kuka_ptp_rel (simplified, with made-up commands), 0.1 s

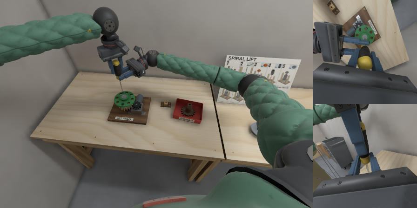R joints 57 42 -67 97 -30 61 -85, 723 -27 282, -35 93 -8, 94 35 1, 27. L joints 90 27 -88 106 -92 93 -83, 723 -24 319, 2 2 -100, -31 95 1, 33. Torso joints 765. Base. Head -18 49. Camera 140 -26 720, 62 -20 -76, -31 -95 0

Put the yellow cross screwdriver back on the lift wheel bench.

R: PTP_REL {A1 -0.01, A2 0.04, A3 0.01, A4 0.07, A5 0.00, A6 -0.02, A7 0.00}
R: GRIP(0.0)
L: PTP_REL {A1 0.06, A2 -0.04, A3 -0.03, A4 0.02, A5 -0.02, A6 0.07, A7 0.08}
L: GRIP(0.5)
